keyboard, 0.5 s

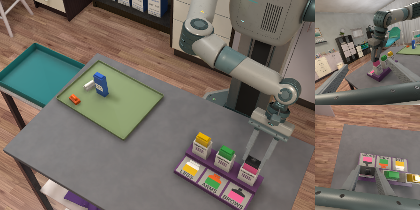R 306 1079 623, -28 88 -39, -82 0 57, 46. L 563 994 658, -95 7 -30, -29 12 95, 128. Base. Camera 1243, -1 78 62, 100 1 0

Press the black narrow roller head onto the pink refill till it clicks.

R> f6 s1 z13
